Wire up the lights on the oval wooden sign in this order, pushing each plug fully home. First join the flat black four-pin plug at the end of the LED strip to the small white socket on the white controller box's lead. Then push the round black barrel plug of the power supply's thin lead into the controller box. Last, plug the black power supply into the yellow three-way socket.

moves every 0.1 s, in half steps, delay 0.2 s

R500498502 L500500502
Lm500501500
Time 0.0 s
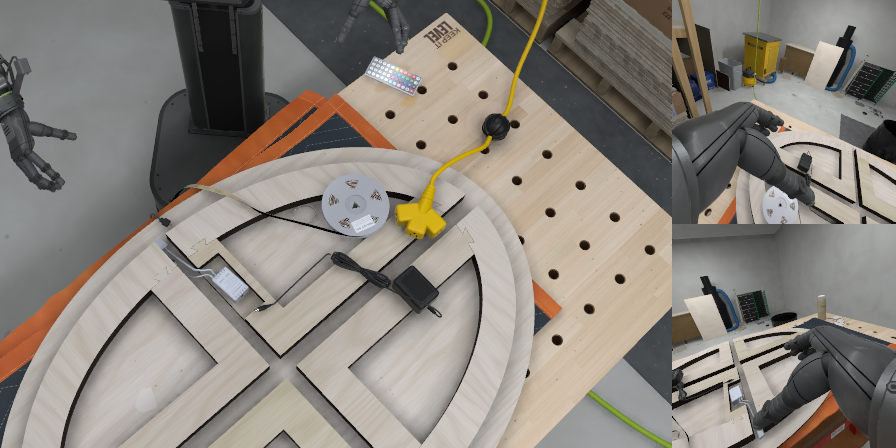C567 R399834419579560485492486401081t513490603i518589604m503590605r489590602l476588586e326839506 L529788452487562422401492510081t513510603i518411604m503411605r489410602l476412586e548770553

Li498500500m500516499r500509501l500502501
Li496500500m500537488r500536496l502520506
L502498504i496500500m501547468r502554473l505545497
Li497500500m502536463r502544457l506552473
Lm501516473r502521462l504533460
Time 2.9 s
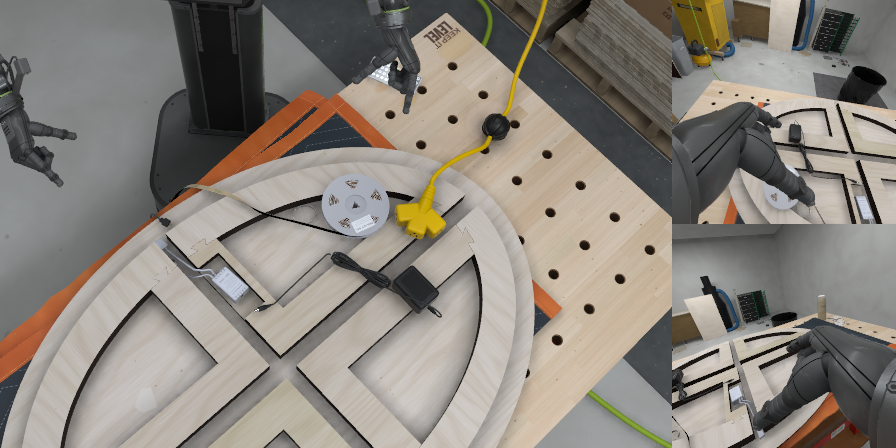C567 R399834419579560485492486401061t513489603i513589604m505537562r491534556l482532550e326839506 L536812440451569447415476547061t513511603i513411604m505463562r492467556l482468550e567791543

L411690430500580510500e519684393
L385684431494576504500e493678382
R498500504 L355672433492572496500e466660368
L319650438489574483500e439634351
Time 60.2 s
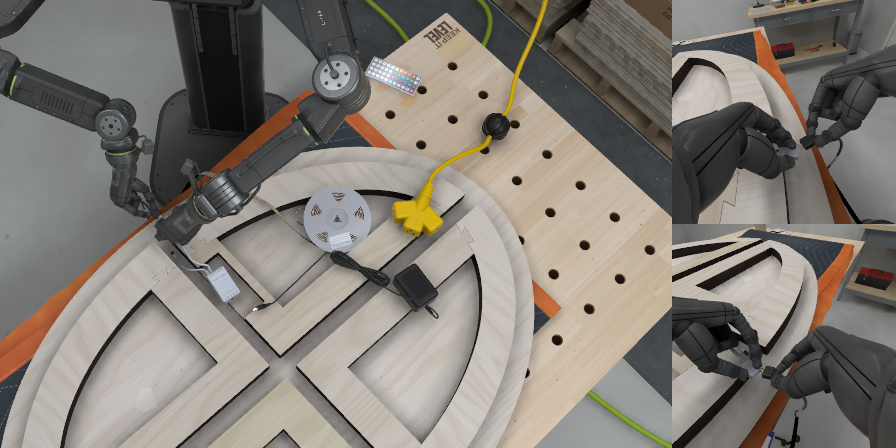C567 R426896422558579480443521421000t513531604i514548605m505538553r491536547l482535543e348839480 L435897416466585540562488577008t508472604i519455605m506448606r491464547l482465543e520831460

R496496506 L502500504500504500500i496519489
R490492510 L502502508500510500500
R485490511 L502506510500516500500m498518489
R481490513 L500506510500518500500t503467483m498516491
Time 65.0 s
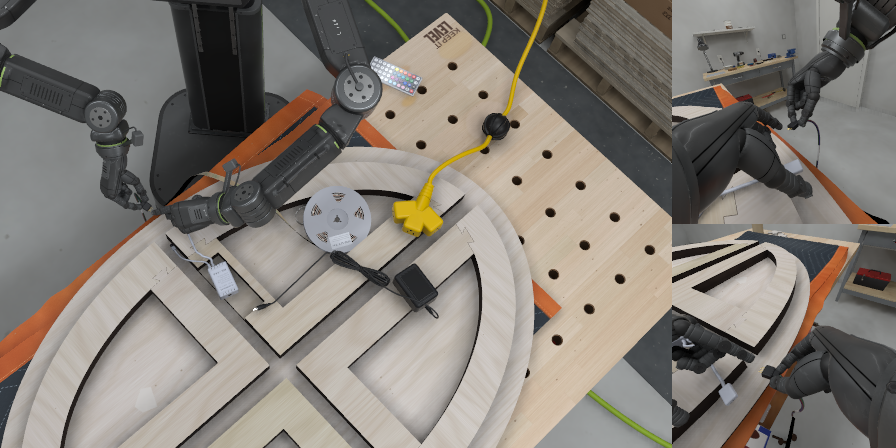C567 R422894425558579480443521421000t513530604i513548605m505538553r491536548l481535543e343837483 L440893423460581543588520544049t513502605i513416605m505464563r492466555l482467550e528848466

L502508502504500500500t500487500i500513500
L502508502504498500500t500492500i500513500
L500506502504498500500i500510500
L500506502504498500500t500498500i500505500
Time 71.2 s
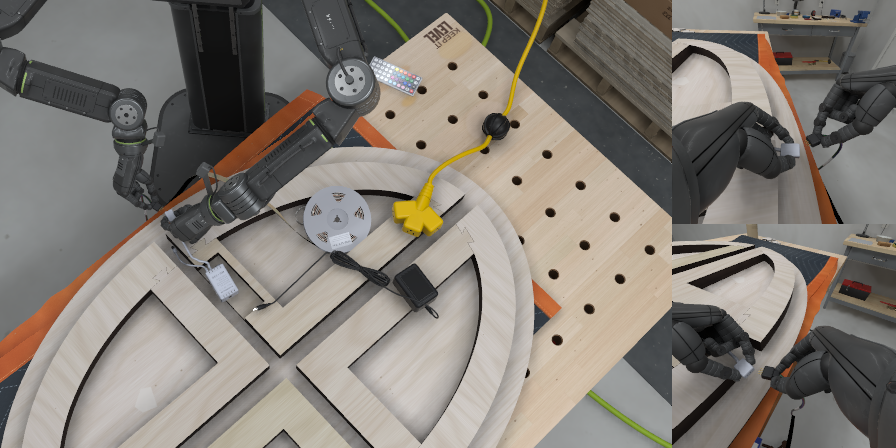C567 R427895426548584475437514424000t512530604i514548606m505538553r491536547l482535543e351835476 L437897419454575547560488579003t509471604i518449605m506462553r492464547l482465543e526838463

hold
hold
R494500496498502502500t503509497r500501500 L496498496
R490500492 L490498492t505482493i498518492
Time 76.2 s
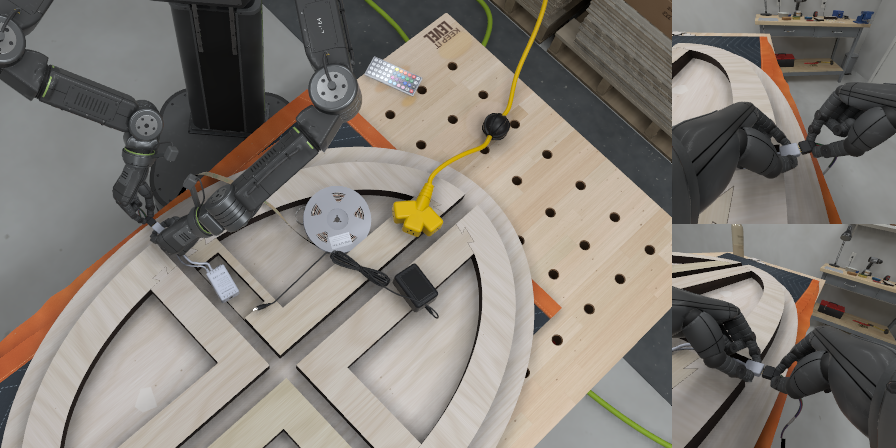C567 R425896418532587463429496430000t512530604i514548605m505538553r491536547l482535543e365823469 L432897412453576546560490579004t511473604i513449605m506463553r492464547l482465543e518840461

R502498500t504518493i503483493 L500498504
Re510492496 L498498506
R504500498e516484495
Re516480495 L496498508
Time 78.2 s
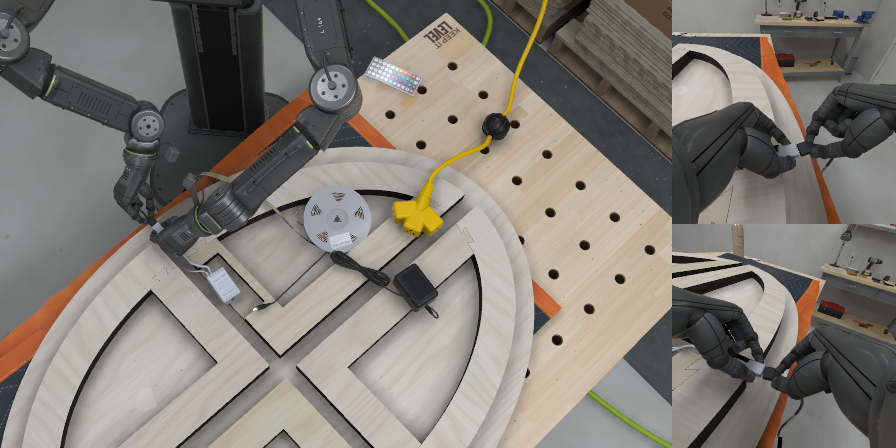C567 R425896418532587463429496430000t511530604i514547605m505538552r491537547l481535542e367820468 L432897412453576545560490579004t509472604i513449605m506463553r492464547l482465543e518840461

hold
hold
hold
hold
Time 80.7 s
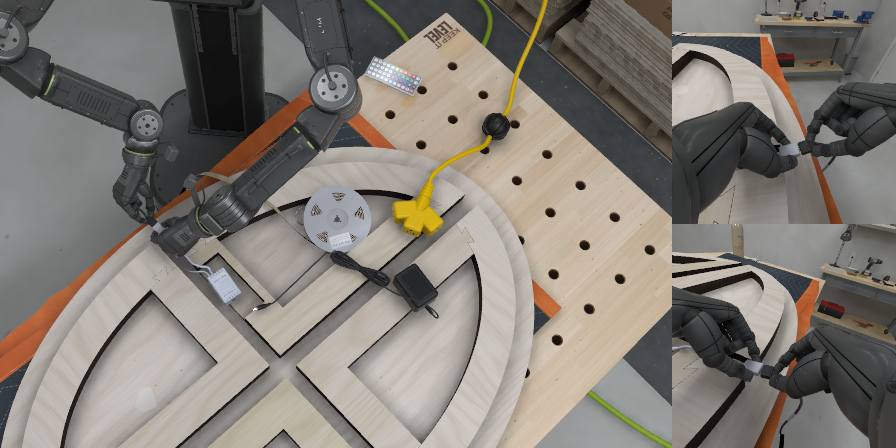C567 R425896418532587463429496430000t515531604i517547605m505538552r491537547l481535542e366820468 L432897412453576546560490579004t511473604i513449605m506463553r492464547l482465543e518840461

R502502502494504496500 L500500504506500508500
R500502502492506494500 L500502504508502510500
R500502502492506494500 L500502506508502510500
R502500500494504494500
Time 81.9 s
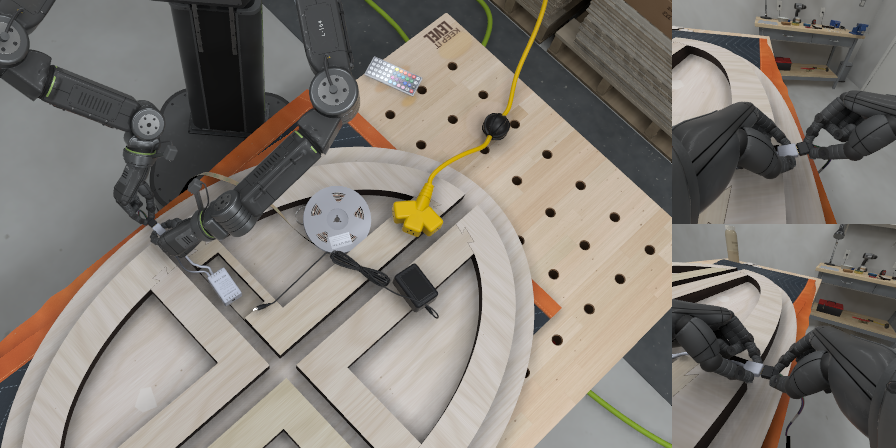C567 R425897418534584458426496433000t514531604i517547605m505538552r491537547l481535542e366822468 L432897412449570549561490579004t509472604i513448605m506463553r492464547l482465543e518844462

L491500512
hold
hold
L494500510
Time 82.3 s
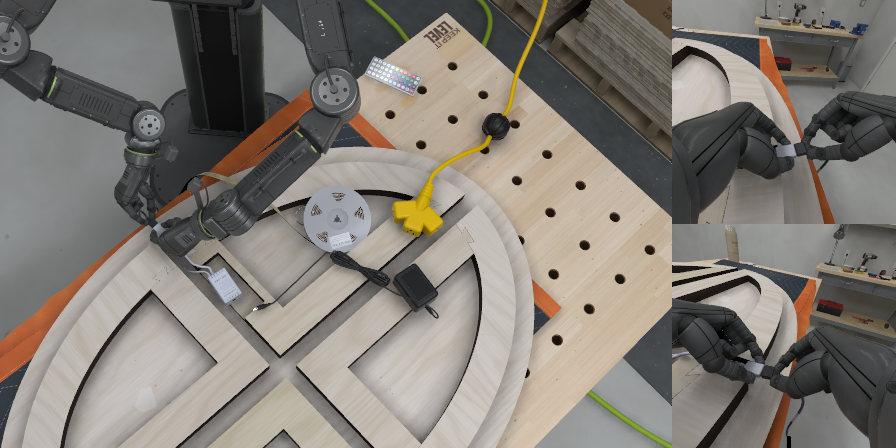C567 R426897418534584458426496433000t514531604i517547605m505538552r491537547l481535542e367822468 L432897412449570549561490579003t507472603i513448605m506463553r492464547l482465543e518844462

hold
R504500500 L496500508
R502498500
R502498502 L498500506
R500498502
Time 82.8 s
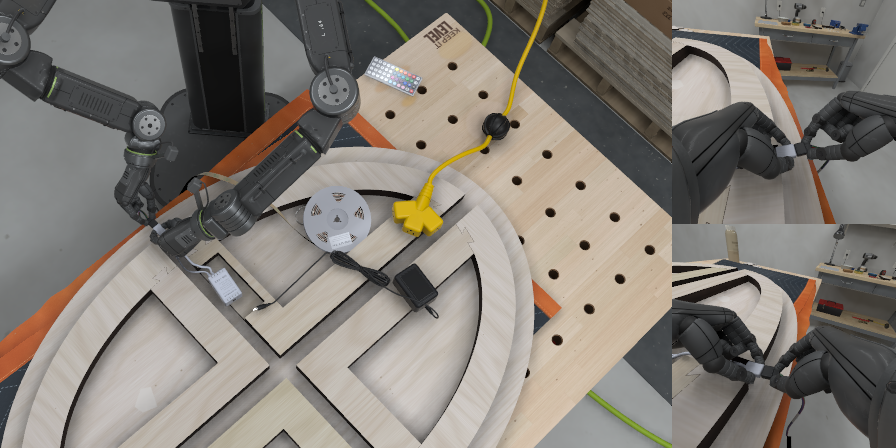C567 R426897418534584458426496433000t514531604i517547605m505538552r491537547l481535542e367822468 L432897412449570549561490579003t507472603i513448605m506463553r492464547l482465543e518844462

hold
R500500502 L500500504
R500498504
R498498504
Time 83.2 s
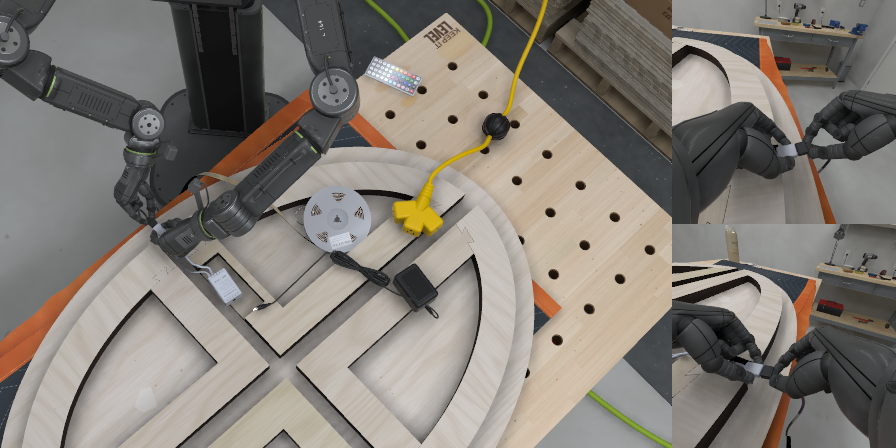C567 R425896418534584458426496432000t514531604i517547605m505538552r491537547l481535542e366822468 L432897412449570549561490578004t508472603i513448605m506463553r492464547l482465543e518844462

L500500504
hold
hold
Rt503513495i498488495 L500498504
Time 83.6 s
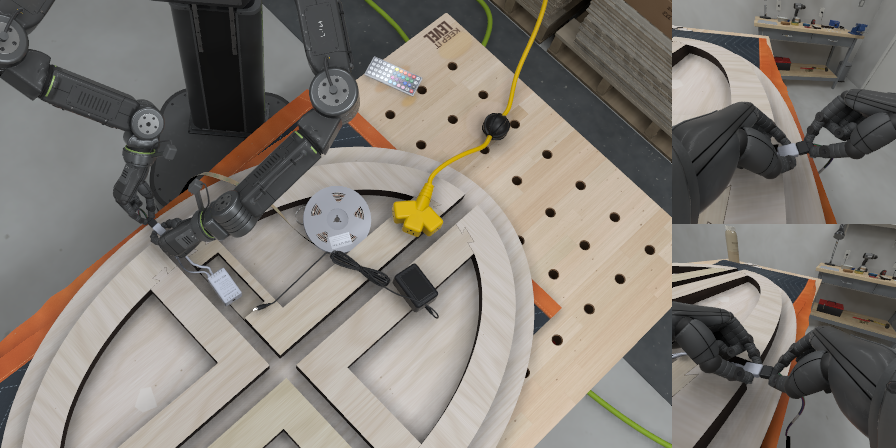C567 R425896418534584458426496432000t515531604i517547605m505538552r491537547l481535542e366822468 L432897412449570550561490578004t510472604i513448605m506463553r492464547l482465543e518845462

Rt501508497i498493497
hold
Rt503511497
Rt503512496i501491497
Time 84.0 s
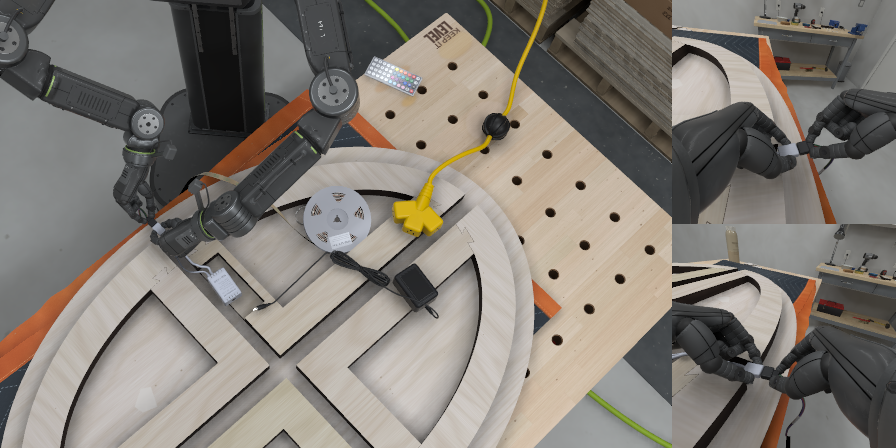C567 R425896418534584458426496432000t514530604i514547605m505538552r491537547l481535542e366822468 L432897412449570550561489578004t510472604i513448605m506463553r492464547l482465543e518845462

R500500504
hold
hold
R498498504t503508498i501493498 L502498502
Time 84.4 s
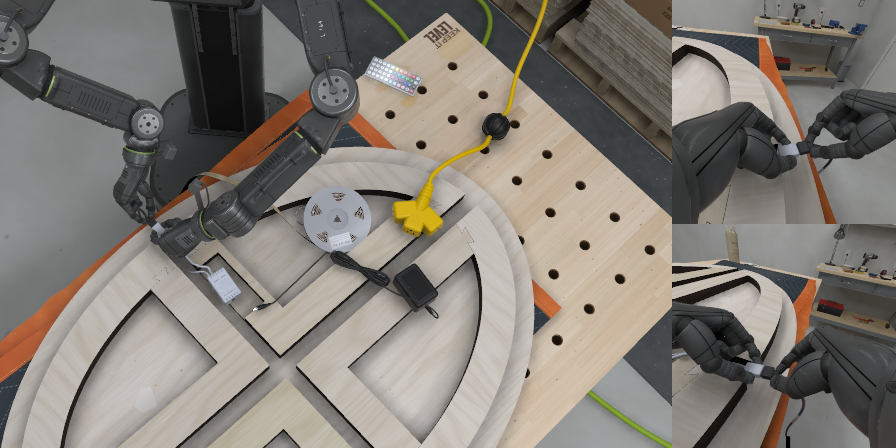C567 R425896418534584458426496432000t513531604i513548605m505538552r491537547l481535542e366822468 L432897412449570550561489578004t510472604i513448605m506463553r492464547l482465543e518845462

R496498504m500500501l501500501 L502498500
hold
Rt502509497i501491497
Rt502511496i501490496
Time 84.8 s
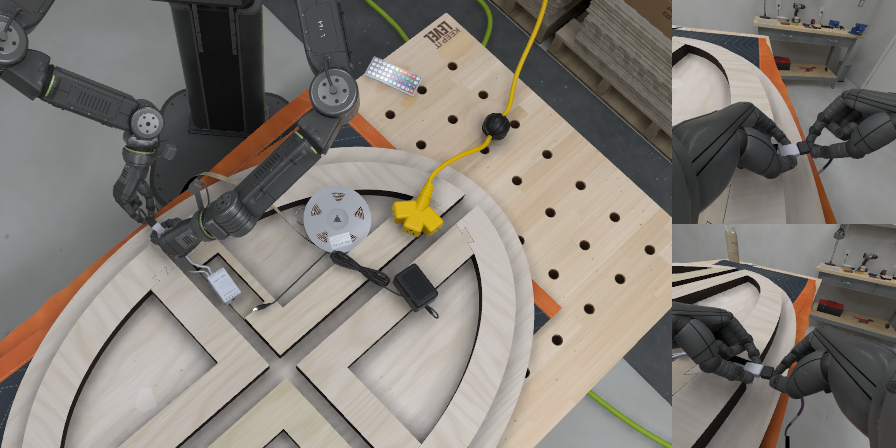C567 R425896419534584458426496432000t514530604i513549605m505538553r491537547l482535543e366822468 L432897412449570550561489578004t511472604i513448605m506463553r492464547l482465543e518845462

Rt502513495i502488495
Rt502515495i502487495m500500499
Rt502517494i502485494
Rt502518493i503484493
R502500502
R502500500
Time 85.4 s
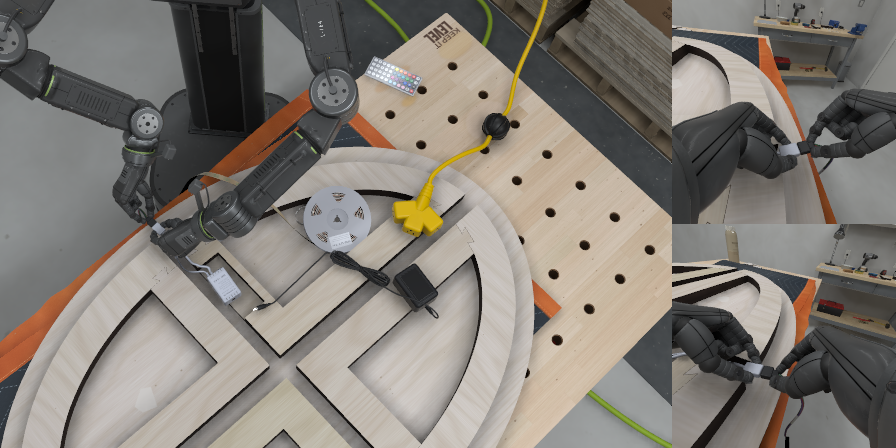C567 R425896418534584458426496432000t514530604i513548605m506538553r491537547l482535543e366822468 L432897412449570550562489578004t511472604i513448605m506463553r492464547l482465543e517845462

R504500500
R504498500 L502498502
R504498500t503512496i502488496l500500499
Rt502508498i501493498
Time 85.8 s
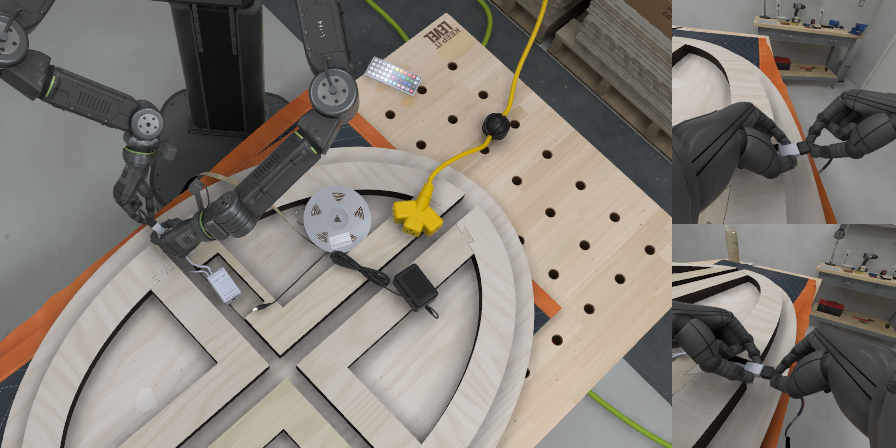C567 R425897418534584458426496432000t513531604i514548605m506538552r491537547l482535543e366822468 L432897412449570550561489578004t511472604i513448605m506463553r492464547l482465543e518845462

R502500500
Rm500500501l500500501
Ri501492497
hold
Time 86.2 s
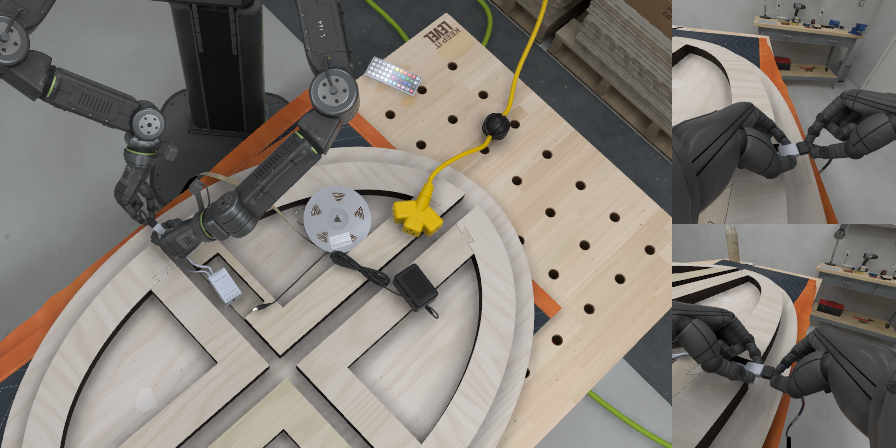C567 R426897418534584458426496432000t513531605i514549606m506538552r491537547l482535542e366822468 L432897412449570550561490578004t510472604i513448605m506463553r492464547l482465543e518845462

hold
Lt504485495i502516494
Lt503496499i501505498m500500502r500500502l501501503
Rt503509497i501491497 Lt503508501i500493500m500501506r500503505l501503504
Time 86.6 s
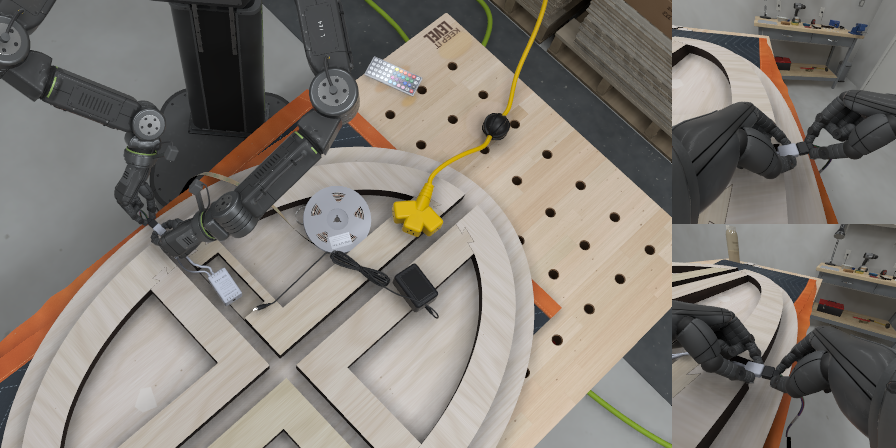C567 R426897418534584458426496432000t513531605i514549605m506538553r491537547l481535543e366822468 L432897412449570550561490578004t510472604i513448605m506463553r492464547l482465543e518845462

Lt503513501i500488500m500501505r500502504l500501504
Lt502514500i499488500l500501502
Rt502508497i501492497 Lt500508500i499493500m500500505r500500502l500500502
Lt500502500i500498500
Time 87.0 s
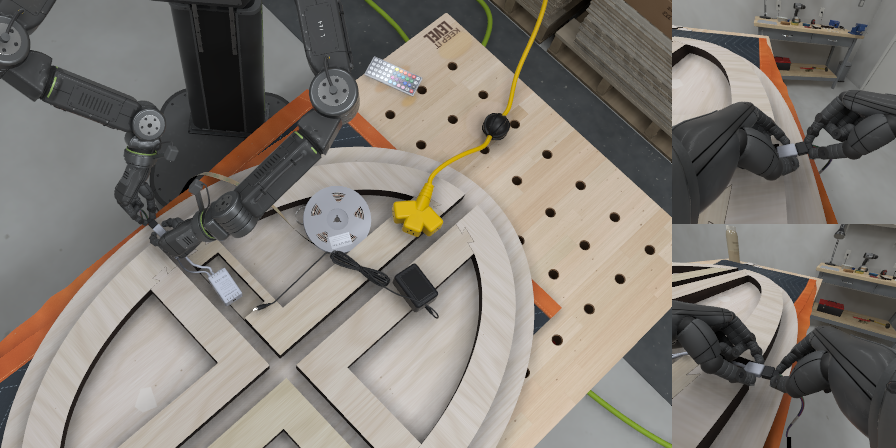C567 R426897418534584458426496432000t513531605i513549605m506538553r491537547l481535543e367822468 L432897412449570550561490578008t512475604i513445605m506463557r492465550l482467546e518845462

Rt500508497
Li500501500r500500502l500500502
hold
hold
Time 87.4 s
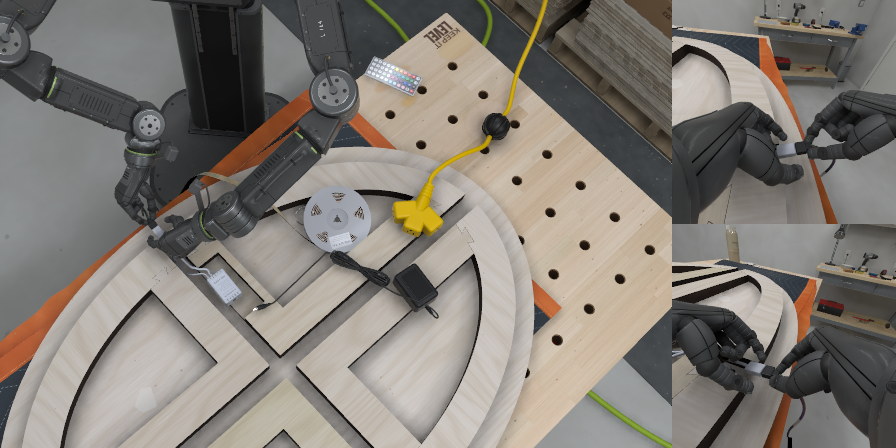C567 R426897418534584458426496432000t514530604i513549605m506538553r491537547l481535543e367822468 L432897412449570550561489578023t512486605i512436605m506464562r492466553l482467548e518845462

Lr500500501
L502490500t500502500i500498500
L506474498
R498500500500502498500 L510460494e504476496
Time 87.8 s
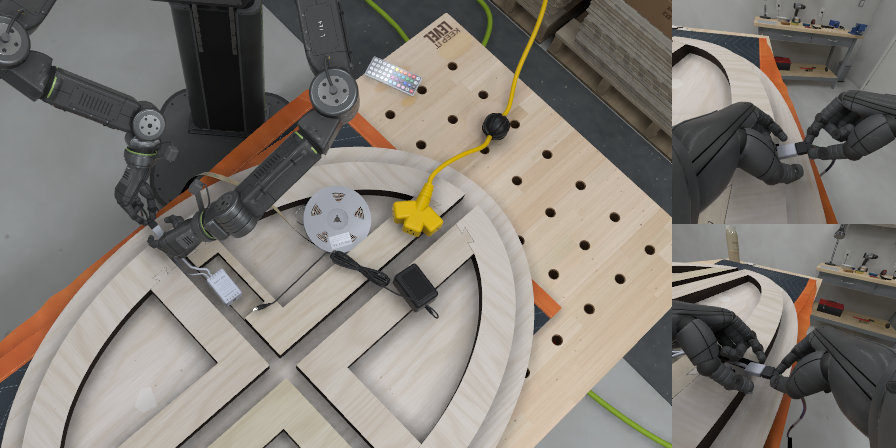C567 R426897418534584458426496432000t513530604i513549605m506538553r491537547l481535543e367822468 L432897412449570550561489578022t513485605i512436605m506464563r492466555l482467550e518845462

R496506498502502496500 L518456491e508470496
R494512496502502492500 L523462489500496498500t500505500i500495500e512472499
R492514494502502490500 L527474489498488496500t500510500i500490500
R492514494502502492500 L537480486496478492500
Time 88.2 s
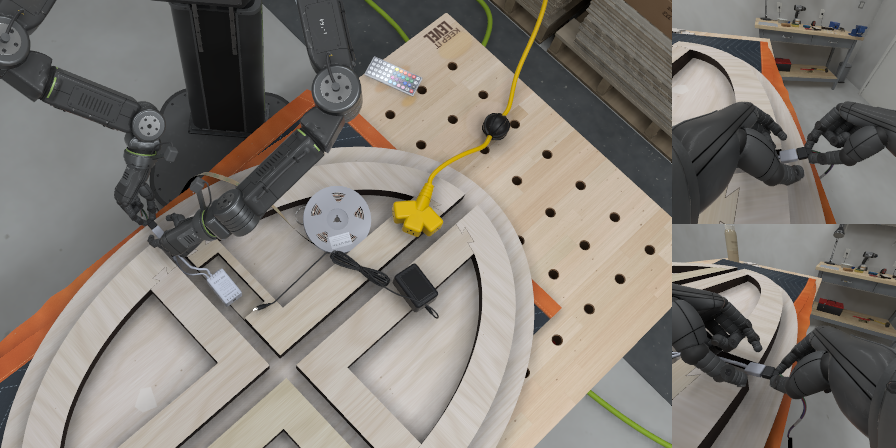C567 R425897417535584458426497433000t513530604i513549605m506538553r491537547l481535543e366823468 L434892411449570549561490578025t512487605i512435605m506464563r492466555l482467550e519841461

R494516496502502494500 L557484479494466490500
R498516500 L573482471493460488500t500503500
R500516502500500498500 L584480468491456488500
R500516502 L586480468491456486500e537426514
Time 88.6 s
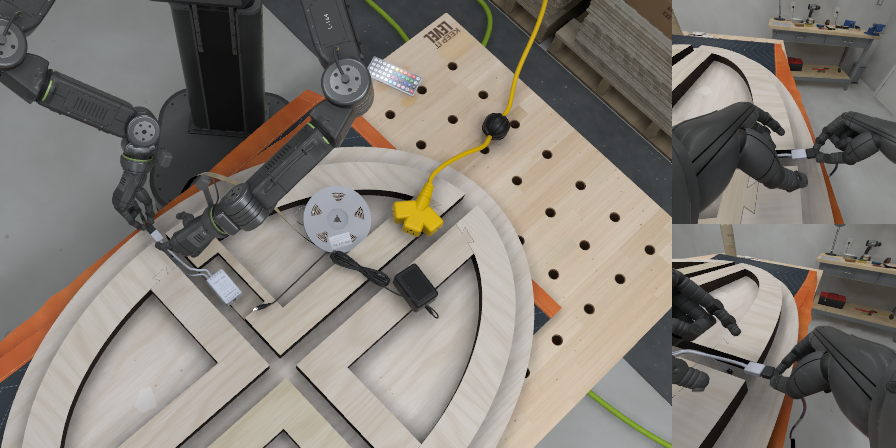C567 R424900416538583459425502434000t513530604i513549605m506538553r491537547l481535543e365825469 L440889407446573543552489585039t512496605i512425605m506464563r492466555l482467550e525836462

R500516502 L584480468493456486500e523412513
R498516502 L582482468493456486500e510412510
R498516502 L582482466493454486500e500416510
R500514502t500508498r500499500 L576484467493454484500e482414507
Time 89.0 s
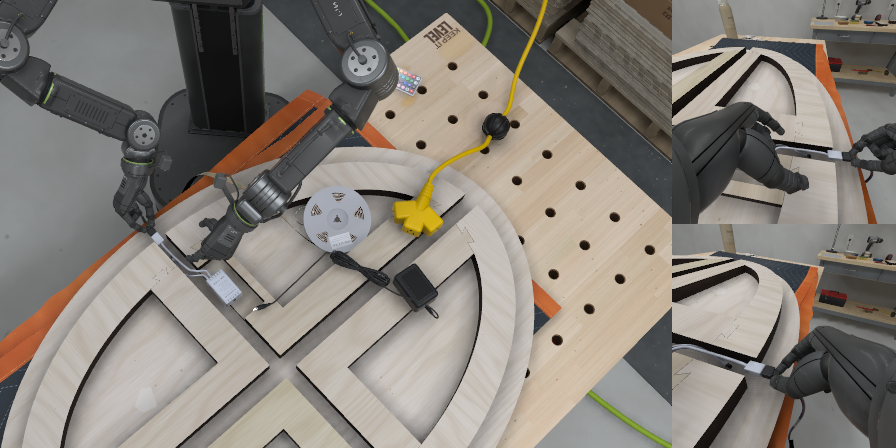C567 R425903416539583459425502434000t513530604i513549605m506538553r491537547l481535543e365827469 L454886401443579525528490596040t512497605i512425605m506464563r492466555l482467550e532823465

R500514502 L565484471493454484500e462410504
R500512504 L563486471491456486500e470436503
L568486463491458486500e500480506
L576492449491460486500e524528503
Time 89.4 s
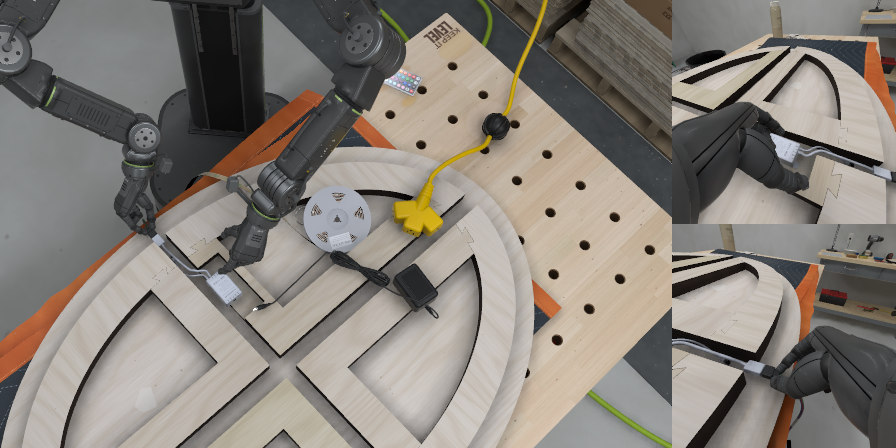C567 R425906416539583459425502434000t513530604i513548605m506538553r491536547l481535543e366829468 L467884394446584507501493600040t512497605i512425605m506464563r492466555l482467550e531808467

L583500432493458486500e526558497
L581506428493460488500e516564493
L571508433493464488500e507568488
L552508450494472490500e500552492
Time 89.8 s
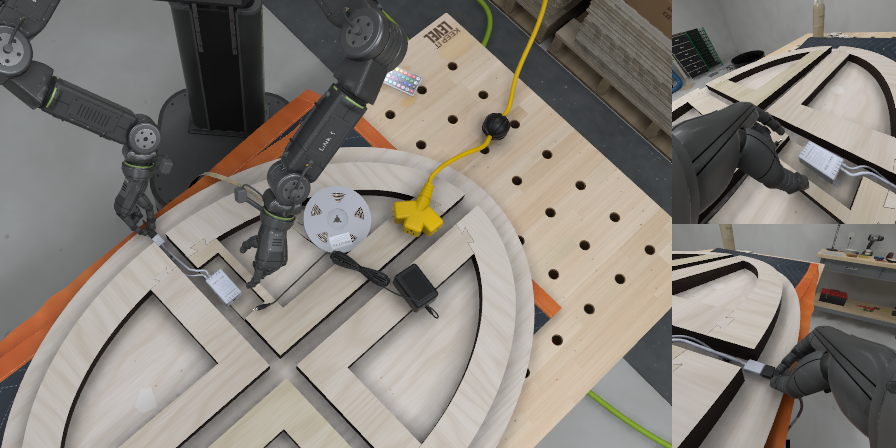C567 R424907416539583459425502434000t513530605i513548605m506538553r491536547l481535543e366829468 L479883386453588491477498597040t512497605i512425605m506464563r492466555l482467550e533808468

hold
L511500488498492498500
hold
hold
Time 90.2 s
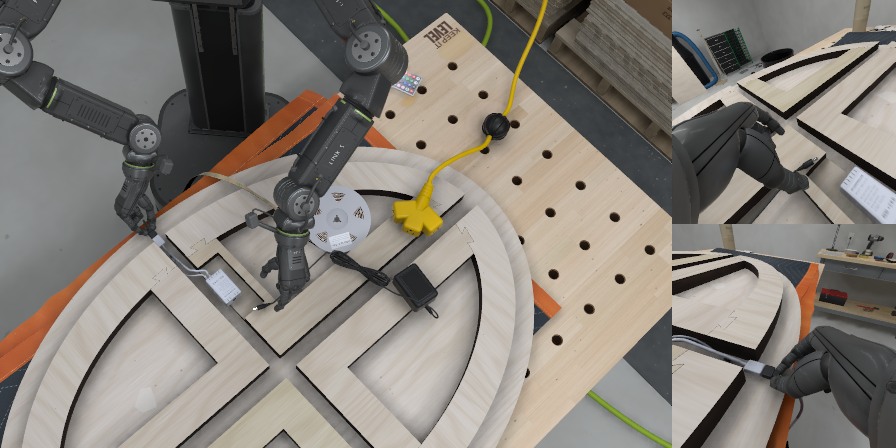C567 R424907416539583459425502434000t513530605i513548605m506538553r491536547l481535543e366829468 L490884376461590481461502592040t512497605i512425605m506464563r492466555l482467550e534817466

hold
L498500504
hold
hold
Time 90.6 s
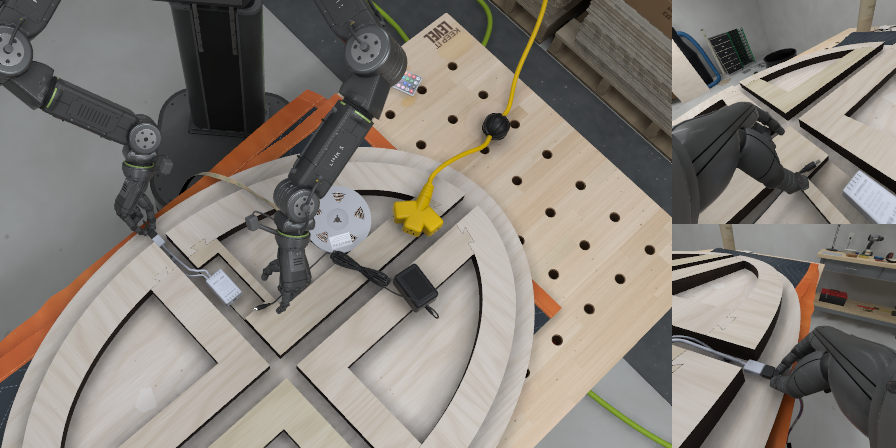C567 R424907416539583459425502434000t513530605i513548605m506538553r491536547l481535543e366829468 L490884375461590480460503591040t512497605i512425605m506464563r492466555l482467550e534817466

hold
hold
hold
Lt500501500i500498500
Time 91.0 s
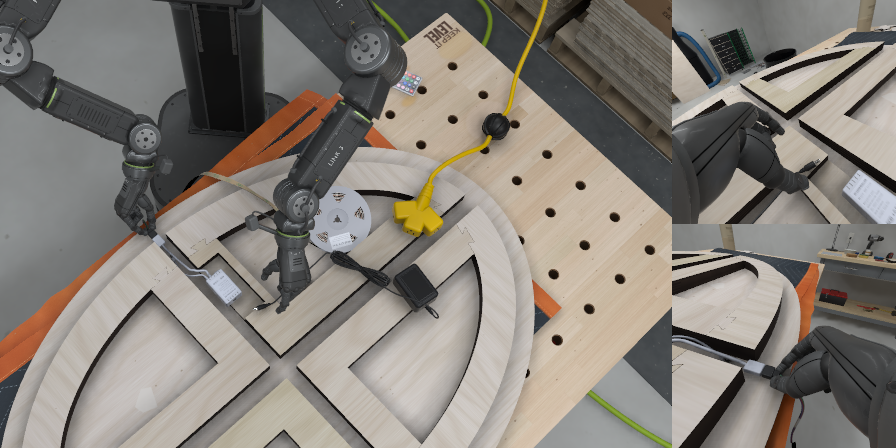C567 R424907416539583459425502434000t513530605i513548605m506538553r491536547l481535543e366829468 L490884375461590480460503591040t512497605i512425605m506464563r492466555l482467550e534818466

Lt500505500i500494500
Lt500509499i500489499
Lt500511499i500489499
Lt500509499
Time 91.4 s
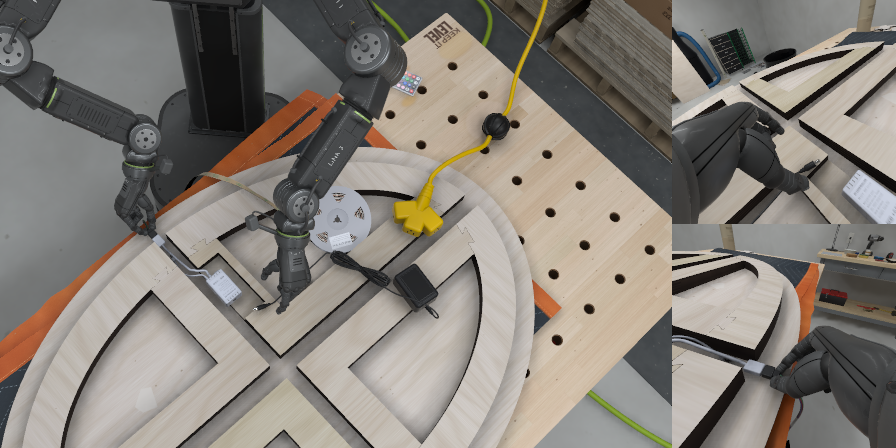C567 R424907416539583459425502434000t513530605i513548605m506538553r491536547l481535543e366829468 L490884375461590480460503591043t512499605i512422605m506464563r492466555l482467550e534818466

hold
hold
hold
hold
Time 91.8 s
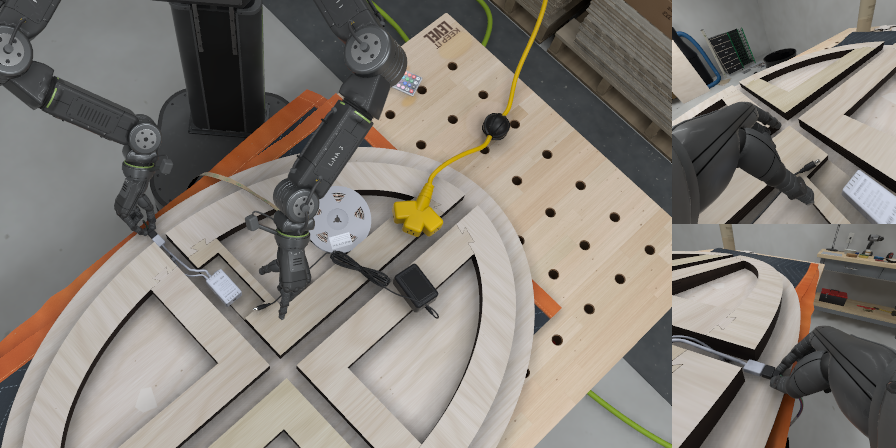C567 R424907416539583459425502434000t513530605i513548605m506538553r491536547l481535543e366829468 L490884375461590480460503591059t512510603i512412604m506464563r492466555l482467550e534818466

hold
hold
hold
Rt500506498i501494499 L498502502t500493501i500507501
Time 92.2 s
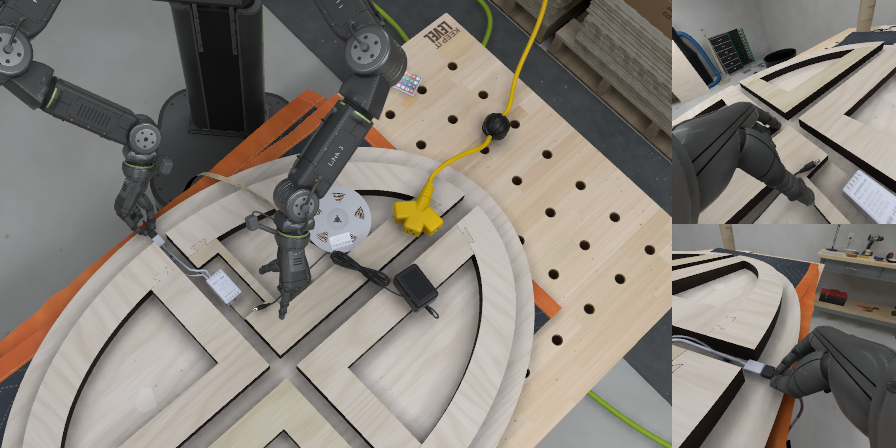C567 R424907416539583459425502434000t513530605i513548605m506538553r491536547l481535543e366829468 L490884375461590480460503591060t512510603i512412604m506464563r492466555l482467550e534818466

Rt500502499i500498499 L496508502t500490499i500512496e496518496
Rt500499500i500501500 L494512502t500486494i500515490e496522496
Rt500499500 L494514502t500487488i500512487e496528494
Rt500498500i500502500 L494514500t500490488i501509491
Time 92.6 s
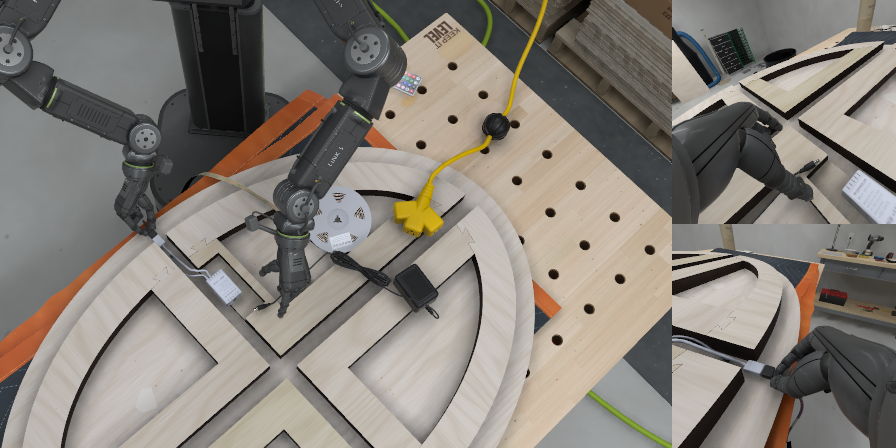C567 R424907416539583459425502434001t513530605i513549606m506538553r491536547l481535543e366829468 L490885375461590480460503591050t513505604i512419605m506464563r492466555l482467550e534818466

Rt500497500i500502500 L496514500t501490492i501510496
Rt500493500i499506500m500500501r500500501l500500501 L494514500t501490497i501510499
Rt500486500i499511500m500499504r500499504l501498502 L494514502t501490499i501505500
Rt500486500i499514500r500499503l500499502 L494514502t500496500i500504500
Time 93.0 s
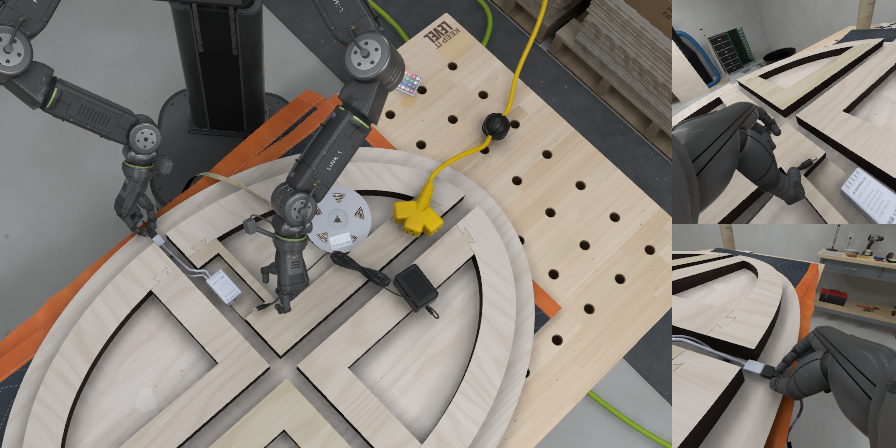C567 R424907416539583459425502434004t513528604i513551605m506538553r491536547l481535543e366829468 L489887375461590480460503591028t513490592i513434592m506464563r492466555l482467550e534822466

R498498502t500499500i500505500m500498504r500497503l501498503 L494514502i500502500
R498486502t500499500i500507500m500500505r500498503l501499504 L494514500
R500472500t500497500i500509500m500500505 L494514500t500499500
R500460500i500505500 L496512500t500500499i500502499
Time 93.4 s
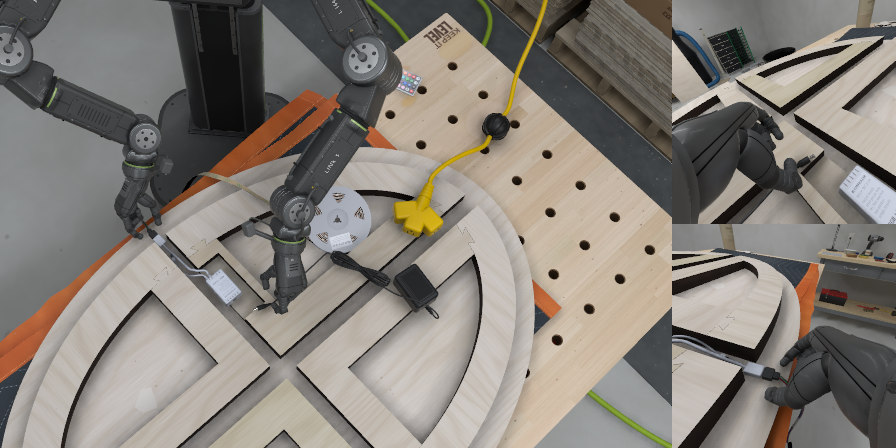C567 R424907416539583459425502434021t513516605i513561605m506537557r492535551l482533545e366829468 L488890374461590480460503591017t514482591i514441592m506464563r492466555l482467550e533823465

R504456500i500501500r500500501l500500501 L496512502t501496498i501505498m500500498r500500499l500500499
R508456496i500497500r500500501l500500501 L494514502t500499499i500501499m499500500r500500501l501500500
R514460491t500497500i500501500 L494514502t501496499i501503499m500500499r500500499l500500499
R529464479506498504500t500495500i500504500r500501501 L494514500t500499501i499497501m500500501r500500501l500500501
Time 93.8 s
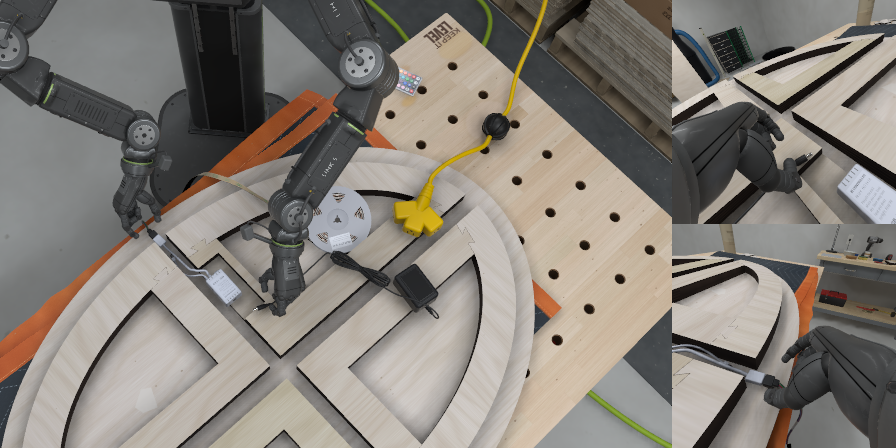C567 R425901416539583459425502434026t513513605i513568605m506536562r492533554l482532549e365826469 L487893374461590480460503591015t514481590i514444591m506464562r492466555l482467550e532825465

R546466468510494510500 L496514500
R568464451515492519500r500501501 L496514500t500501501
R585460440517490521500 L496514502
R587460440517492521500 L494514502
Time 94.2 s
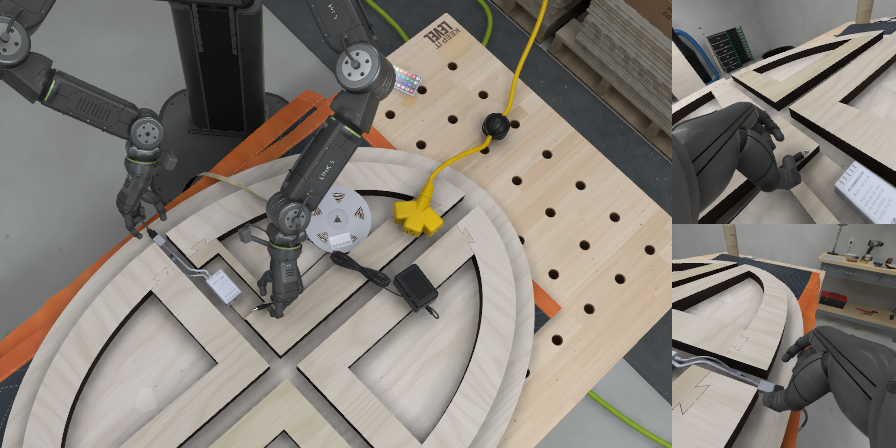C567 R429895413537584462426502433031t512509605i513570605m506536562r492533555l482532550e368822467 L486895373461590480460503591012t514478590i514443591m505464562r492466555l482467550e530827464

R576464449513492517500 L494512502
R550474468508494510500 L494508502
hold
hold
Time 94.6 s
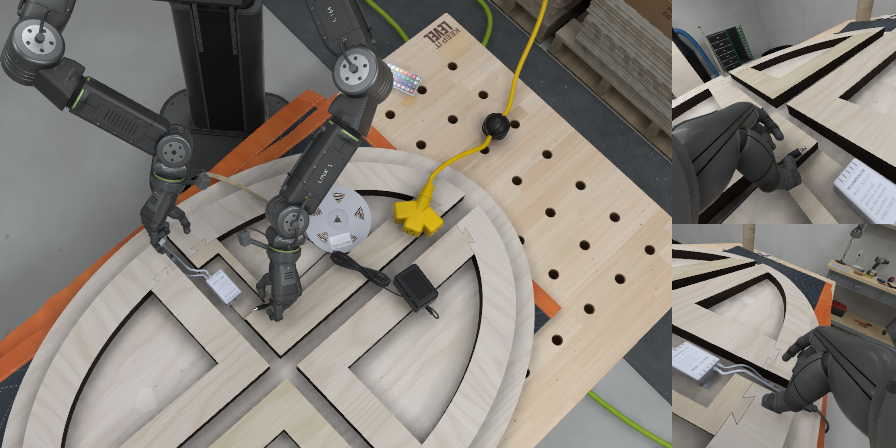C567 R442890403528592472429500430033t512508605i513571605m506536562r492534555l482532550e385819464 L486898373461590480460503591014t514479591i514442591m505464562r492466556l482467551e529829463

R498498502500500500500
hold
hold
hold
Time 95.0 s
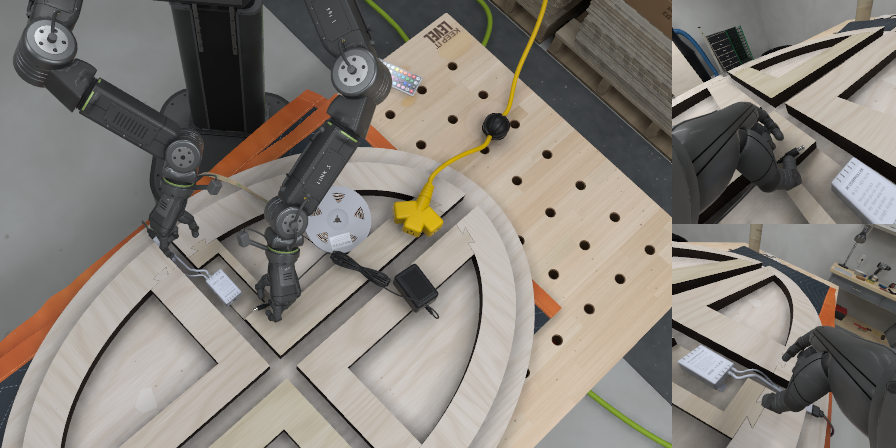C567 R445888401527593474430500428033t512508605i513571605m506536562r492534555l482532550e388819463 L486899373461590480460503591014t514479591i514442591m505464562r492466556l482467551e529829463

hold
hold
R494498502
L498498506
hold
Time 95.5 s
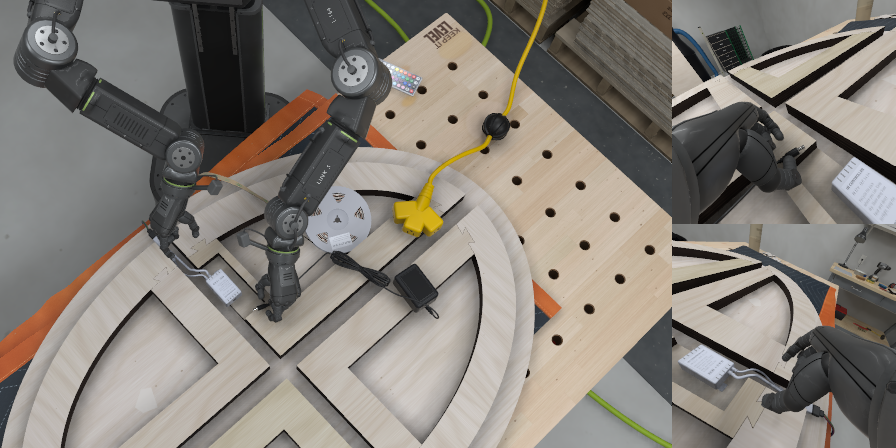C567 R445888401527593474430500428033t512508605i513571605m506536562r492534555l482532550e389819463 L486899373461590480460503591014t514479591i514442591m505464562r492466556l482467551e529829463

hold
hold
hold
Rt500498500i501503500m499500503
Rt500492501i503509501m499504519
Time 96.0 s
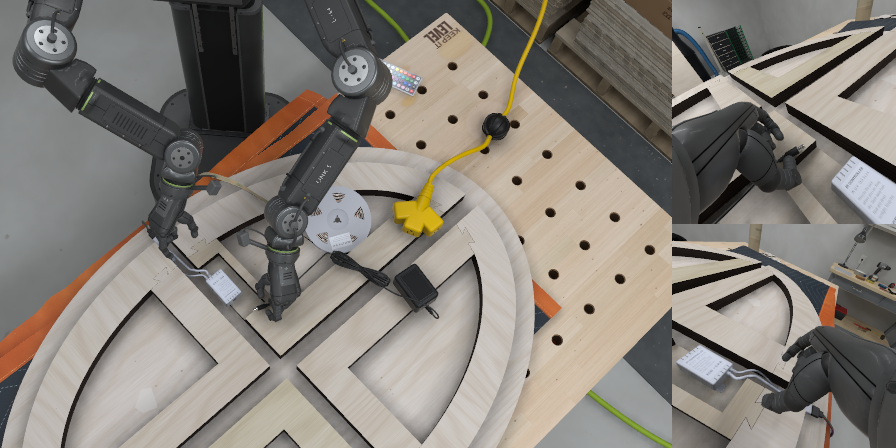C567 R445888401527593474430500429033t512508605i513571605m506536562r492534555l482532550e388819463 L486899373461590480460503591014t514479591i514442591m505464562r492466556l482467551e529829463

Rt500486500i505514500m499524537
Rt500484498i505513499m500544537
Ri505510498m499545523
Ri503505499m502533507
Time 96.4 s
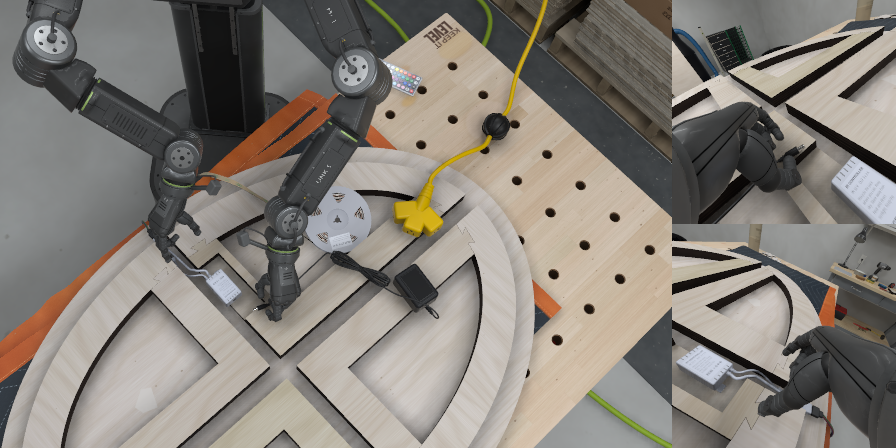C567 R445888401527593474430500429047t512501605i515580606m504540582r492534555l482532550e388819463 L486899373461590480460503591014t514479591i514442591m505464562r492466556l482467551e529829463

Rm501516500
hold
hold
hold
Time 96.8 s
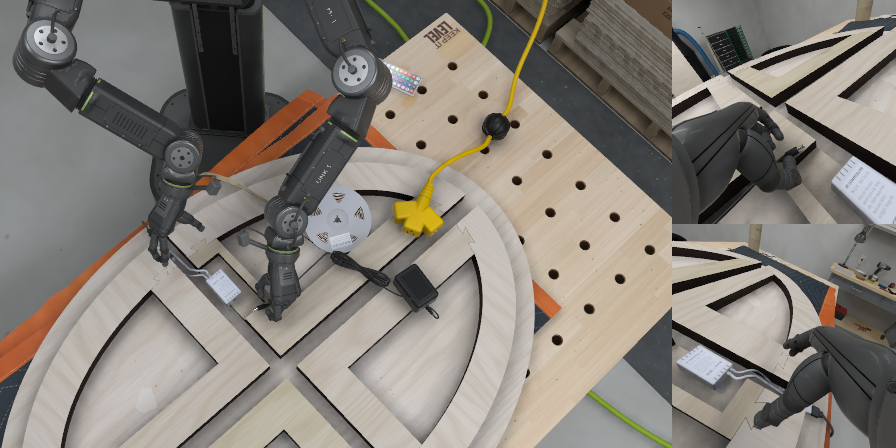C567 R445888401527593474430500429081t512490603i520589604m505588605r492534555l482532550e388819463 L486899373461590480460503591014t514479591i514442591m505464562r492466556l482467551e529829463

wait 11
L496504502t500498500i500501500l500500499
L496510502t501496499i501504499m500500499r500500499
L496514502500498500500t500499500i500501500m499500500
L498514504m499500500r499500500
L498512504m500500501
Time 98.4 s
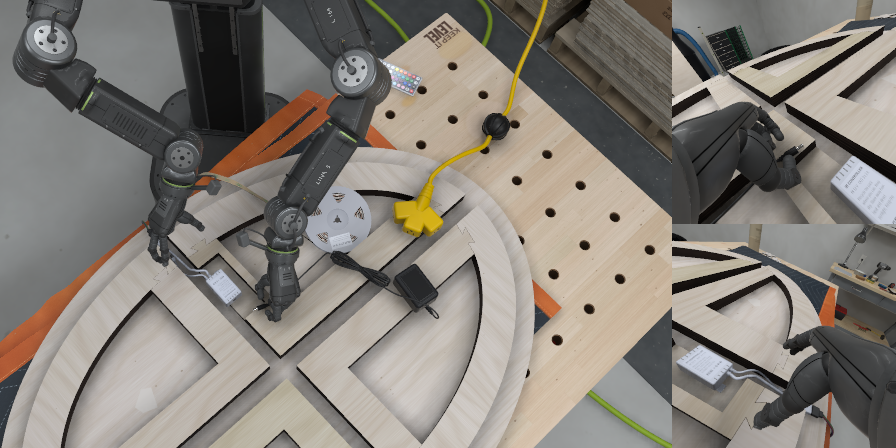C567 R445888401527593474430500429081t512490603i520589604m505590605r492534555l482532550e388819463 L485899373461590480460503591011t514477591i514443591m505464562r492466556l482467550e528830463

L498510504r500500501
L498508504
L498506504
hold
